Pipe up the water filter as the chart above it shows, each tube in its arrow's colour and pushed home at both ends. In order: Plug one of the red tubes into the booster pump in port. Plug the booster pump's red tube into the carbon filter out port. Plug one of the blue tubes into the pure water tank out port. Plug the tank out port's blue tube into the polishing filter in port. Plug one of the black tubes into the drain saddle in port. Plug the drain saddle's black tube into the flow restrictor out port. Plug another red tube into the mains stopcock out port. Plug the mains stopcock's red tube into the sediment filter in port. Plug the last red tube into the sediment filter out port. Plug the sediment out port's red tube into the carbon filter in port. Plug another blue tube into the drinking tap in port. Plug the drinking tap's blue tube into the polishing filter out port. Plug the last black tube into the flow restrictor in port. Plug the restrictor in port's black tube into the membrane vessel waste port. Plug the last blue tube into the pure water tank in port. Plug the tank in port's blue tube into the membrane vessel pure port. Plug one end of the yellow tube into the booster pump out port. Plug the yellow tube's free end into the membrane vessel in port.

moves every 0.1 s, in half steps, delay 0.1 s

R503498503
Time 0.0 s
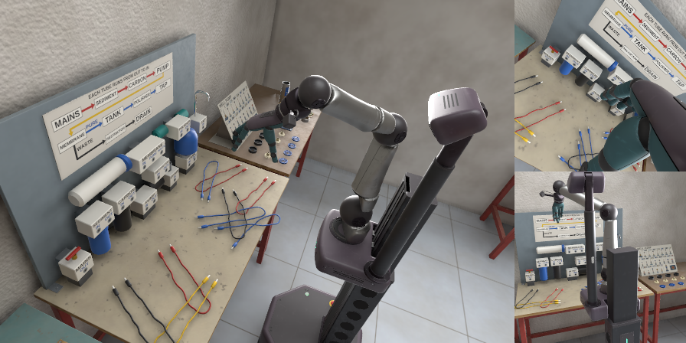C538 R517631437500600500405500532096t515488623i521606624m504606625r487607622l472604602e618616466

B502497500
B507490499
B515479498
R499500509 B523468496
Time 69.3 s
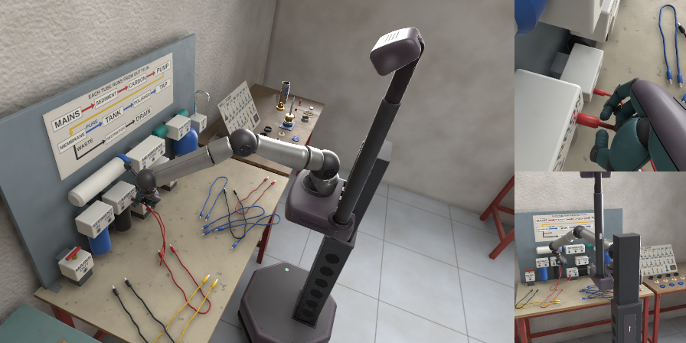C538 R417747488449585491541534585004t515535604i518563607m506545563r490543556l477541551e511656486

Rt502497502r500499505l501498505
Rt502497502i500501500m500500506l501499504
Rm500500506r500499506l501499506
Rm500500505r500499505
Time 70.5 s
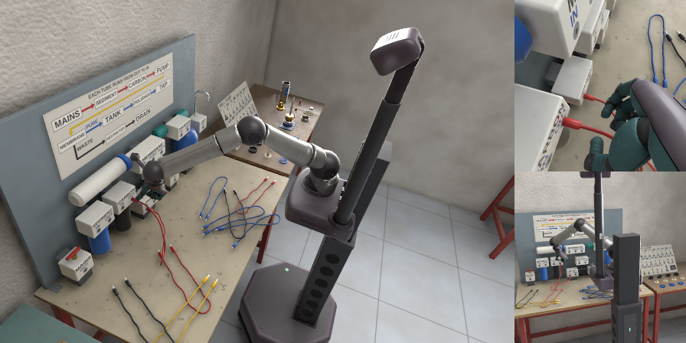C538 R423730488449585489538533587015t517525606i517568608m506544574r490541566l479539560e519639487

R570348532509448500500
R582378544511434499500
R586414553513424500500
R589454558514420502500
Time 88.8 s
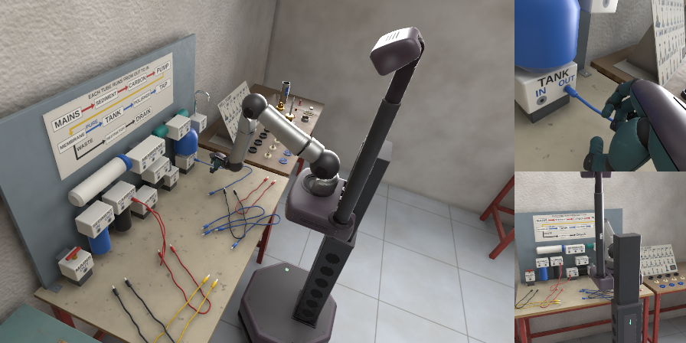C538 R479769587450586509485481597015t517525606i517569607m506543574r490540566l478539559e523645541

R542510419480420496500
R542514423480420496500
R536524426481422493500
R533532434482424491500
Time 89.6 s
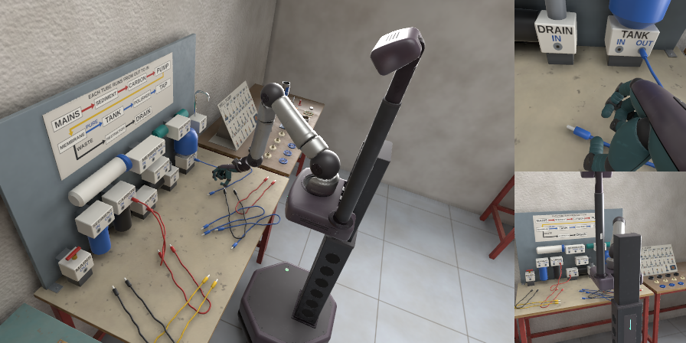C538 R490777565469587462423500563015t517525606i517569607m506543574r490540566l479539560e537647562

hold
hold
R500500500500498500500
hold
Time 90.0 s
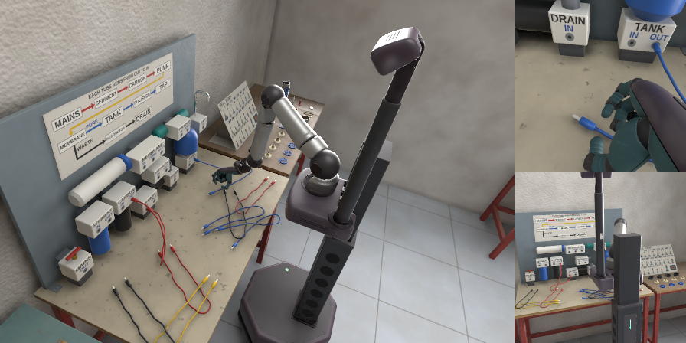C538 R491779564471587460420501560015t517525606i517569607m506543574r490540566l479539560e538649563

hold
R502498499
R499500498500502500500
R482516495501516502500t500505499i501496499m500500499r500500499l500500499
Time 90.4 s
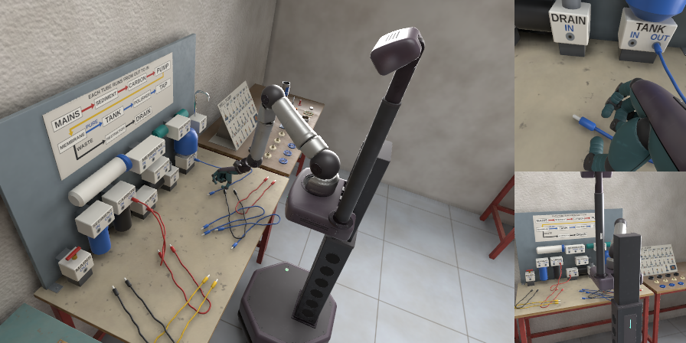C538 R491779564471587460420501559015t517525606i517569607m506543574r490540566l479539560e538649563

R465536490501530502500t500501500i500499500m500501500r501500500l500501500
R458554486501538502500t500507498i501494498m500500499r500500499l500500499
R465562487501538502500t500498501i500500501m500500501r500500501l500500501
R481556491t500504499i500495499m500500499r500500499l500500499
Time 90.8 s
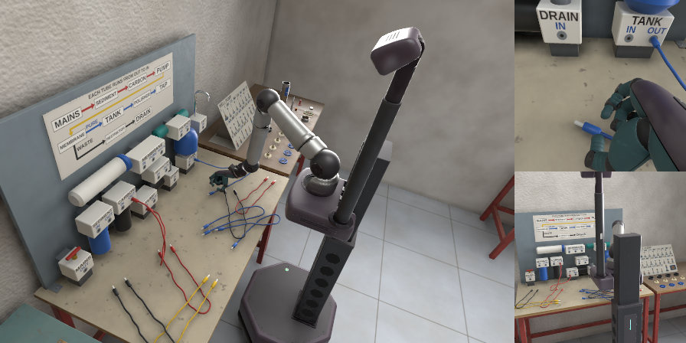C538 R485785563464586465430500571008t517530605i518565607m506543573r490540566l479539559e531655560

R492544497503516501500t500497501i499502501m500500501r500500501l500500501
R499534498
R500524500
R502516499
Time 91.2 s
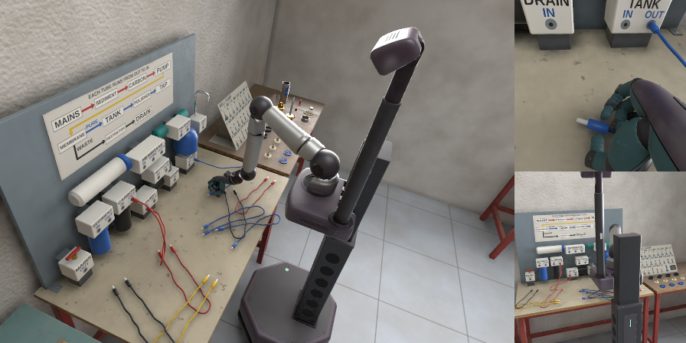C538 R484792562462587468435499576012t517528606i517566607m506543574r490540566l478539560e527661559

hold
hold
hold
Rt500504500i501495500
hold
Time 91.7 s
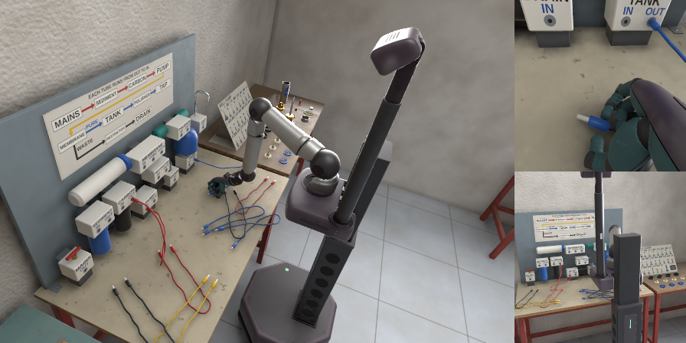C538 R484792562462587468435499576012t518528606i517566608m506543574r490540566l478539560e527662558

R502502499498498501500
Rt499503500i500495500
Rt499502501
R502502499500498500500i499501500
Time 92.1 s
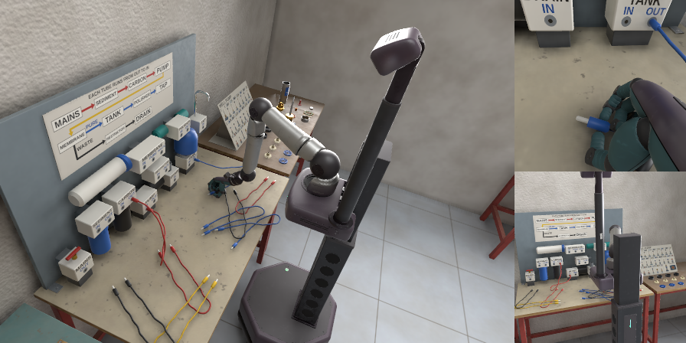C538 R484792562462587468435499576004t518532606i518560608m506543574r490540566l478539560e527662559

Rt500503500i500502500
R502502499499496498500t500503500
Rt500503500
Rt499503500
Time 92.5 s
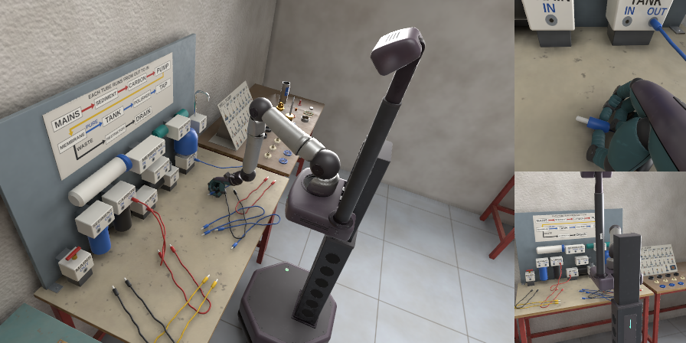C538 R484792562463587467434500575003t518534606i518562607m506543574r490540566l478539560e527662559

R502502499500498500500t500505498i501494498r500500499l501500499
Rt501517490i503482490m500500497r500500498l501500497
R502494499501502502500t504527479i506474480r500500497
R503482501501506502500t504530476i506472477m500500497r500500497l501500497
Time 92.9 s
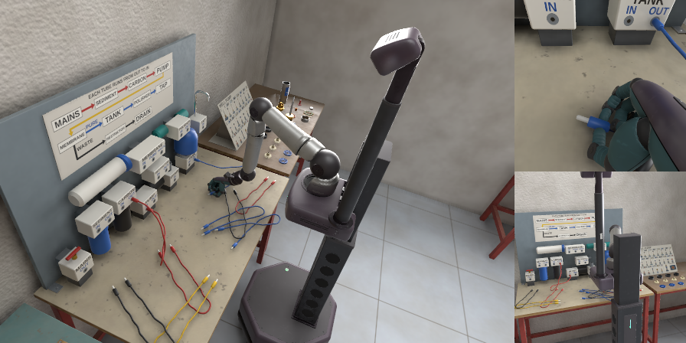C538 R484792562463587467433500575000t518537605i520559606m506543572r490540564l479539558e527662559

R502464499t504529478i505474480m501500497r500500497l501500497
R505448497501506502500t503525483i505477484m501500497r500500497
R528430489501510502500t503520486i504479487m500500497r500500497l500500498
R551410481503518503500t502517489i503482490m500500497r500500497l500500498e510416465
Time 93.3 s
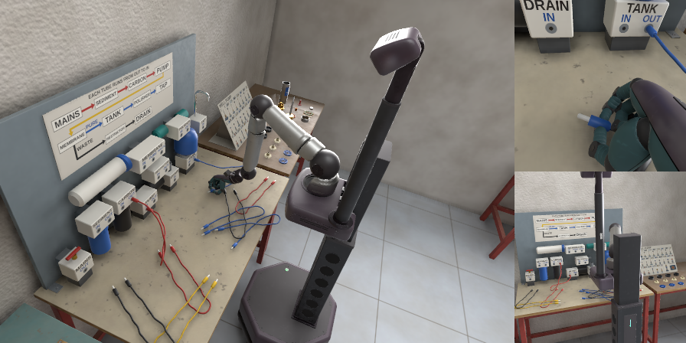C538 R484786562461587469436499577000t518538605i519559607m507543568r490540561l479539555e528656557

R556378478506536504500t502513492i503486493m500500497l500500498
R544350482509554505500t502515490i503485491m500500497r500501497l500501498
R515328495511568504500t503518488i504482488m500500497l500501498
R491322504511576504500t503522485i505479485
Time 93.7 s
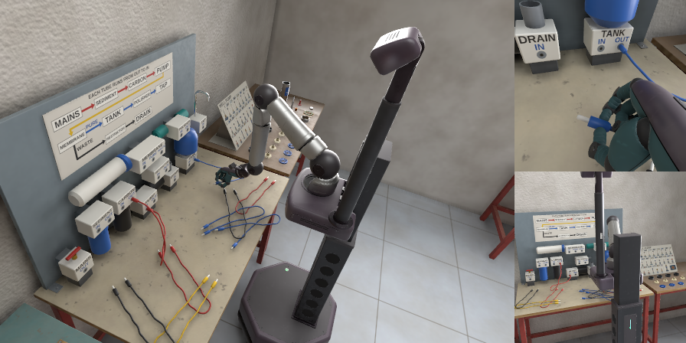C538 R491766560454587482455495589000t518537605i518559607m506543565r490540558l479540552e530637546

R468332512511574504500t504524482i506477483m500501498r499501499l500501499
R454348515511570504500t504527479i506475480
R441364516508566503500t505529477i507473478m500502499r500502499l500501499e531424334
R429380518508560503500t505530476i507472477e523450364
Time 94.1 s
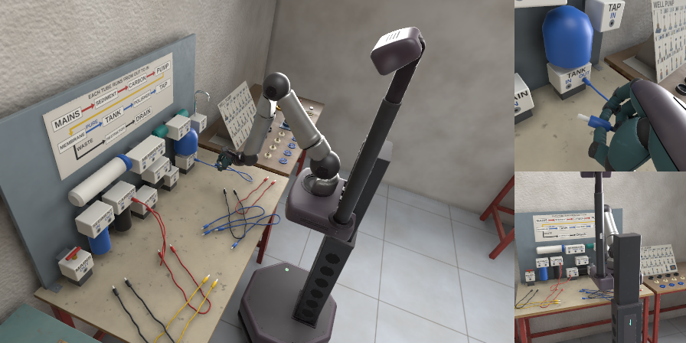C538 R485742564450587506491488599000t518538605i518559606m506545563r490541557l478541551e536618521

R418390518506556504500t505529476r500502499e519470418
R400402527505554502500e504492471
R379412538506554499500e479518507
R374434543504548498500t504525480i506472480e456540520
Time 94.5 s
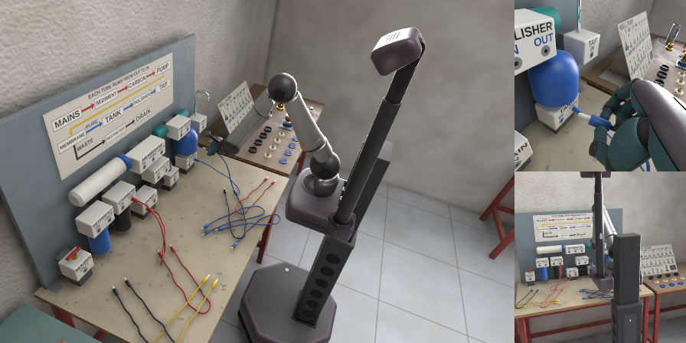C538 R471726569453585524520483597000t518539605i518560607m506545563r490543556l478541551e537615512

R386460540501536497500t505528477i507470477
R418482527
R453494517499510498500i507470476
hold
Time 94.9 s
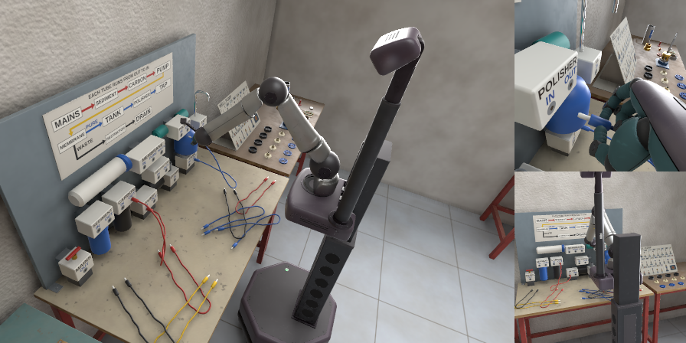C538 R456722574459585532534482592000t518539605i518560607m506545563r490543556l478541551e531622515

Rt505526478i507471478
Rt504523482i506474481m500500499r500501499l500501499
Rt503520486i505477485m500501497r500501498
Rt502516490i504480489
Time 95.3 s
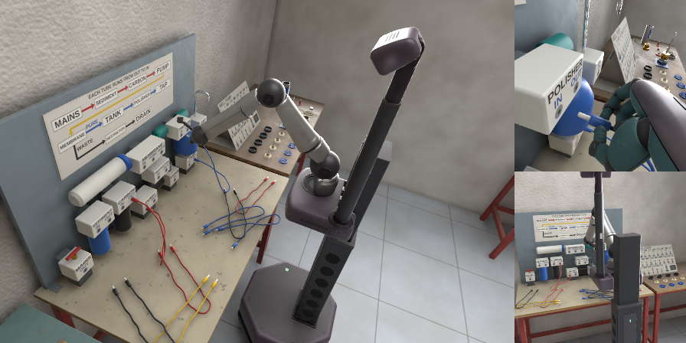C538 R455722575459585532535482592000t518539605i518560607m507546561r490544555l478542550e530623516

Rt501513493i503484492m500500499
Rt501513492m500499501r499500500
hold
hold
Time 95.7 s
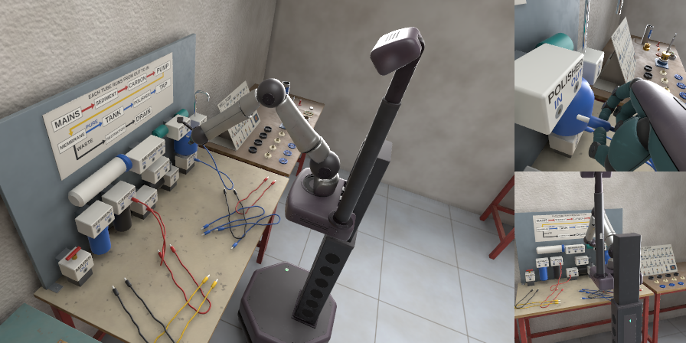C538 R455722575459585532535482592000t517537605i519560607m507545561r490544554l478542549e530623516

hold
Rm500500501r500500501l500499501
hold
hold
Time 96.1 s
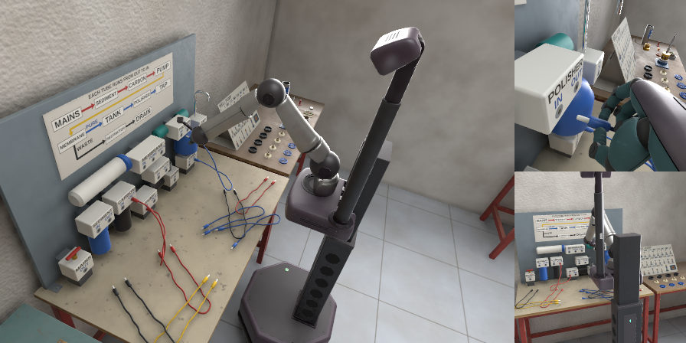C538 R455722575459585532535482592000t517537605i519559607m507545562r490543555l477542550e530623516

hold
hold
R489496505494510487500
R477496508488518475500
R471498509488518475500
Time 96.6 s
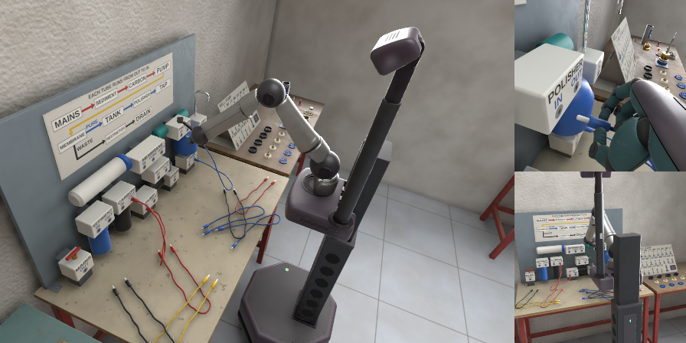C538 R454722575462587532536482592000t517537605i519559607m507545562r490543555l477542550e529624517

R474500510
R479500507496506491500t502515492
R484498508m500500501
R485498507t503515492
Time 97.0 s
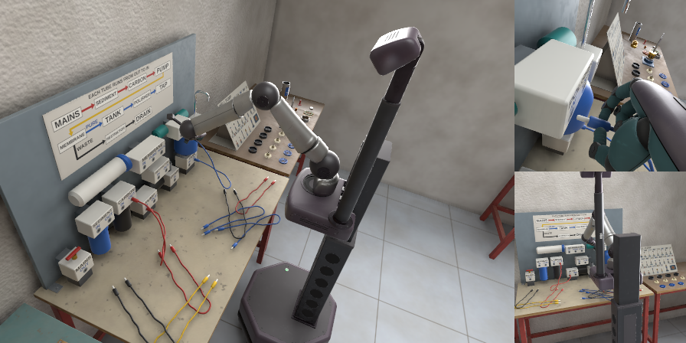C538 R450722576472591530541482590000t517537605i519559607m507545562r490543555l477542550e525629520

R486498509
hold
hold
Rt503517490i503483490
